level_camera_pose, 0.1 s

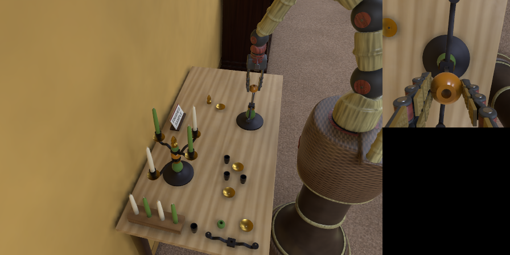R 279 930 1238, 0 100 0, 99 0 -12, 42. Base. Camera 1177, -4 70 71, 100 5 0
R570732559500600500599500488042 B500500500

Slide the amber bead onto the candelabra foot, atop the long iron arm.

R570735559500600500599500488037
